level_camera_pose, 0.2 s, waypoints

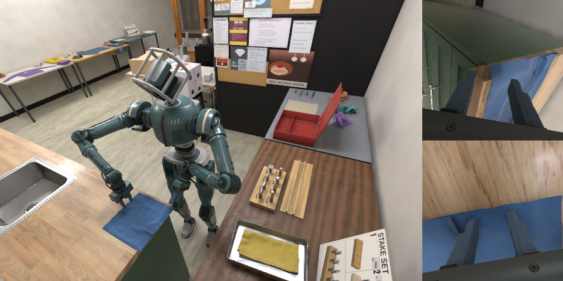R -526 919 679, 0 100 1, 47 0 88, 38. L -259 918 674, -43 72 -55, -34 -69 -64, 44. Base. Camera 1005, -4 61 79, 100 7 0
R368730420500600501547500588038 L435730419457572445466431436044 B500500500

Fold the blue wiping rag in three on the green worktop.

R370729422500600501547499588038 L435731418
